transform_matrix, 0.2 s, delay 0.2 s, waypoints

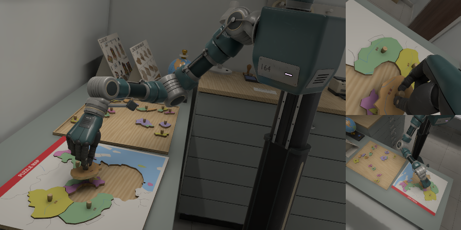R 547 -231 79, -2 0 -100, 82 57 -2, 1, tips 15 35 125, 16 58 126, 6 45 65, -10 41 58, -22 41 52. Base. Camera 959 545 564, -64 -70 -33, -76 63 14
matrix: -0.565 0.825 -0.021 0.547 0.825 0.565 0.003 -0.231 0.015 -0.016 -1.000 0.079; gripper: 0.001; thumb: 0.015 0.035 0.125; index: 0.016 0.058 0.126; middle: 0.006 0.045 0.065; ring: -0.010 0.041 0.058; little: -0.022 0.041 0.052
base: 0.000 0.000 0.000

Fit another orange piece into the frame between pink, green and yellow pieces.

matrix: -0.738 0.675 -0.020 0.571 0.675 0.738 0.007 -0.187 0.020 -0.008 -1.000 0.073; gripper: 0.000; thumb: 0.016 0.044 0.122; index: 0.017 0.050 0.123; middle: 0.006 0.044 0.065; ring: -0.011 0.042 0.058; little: -0.021 0.041 0.052
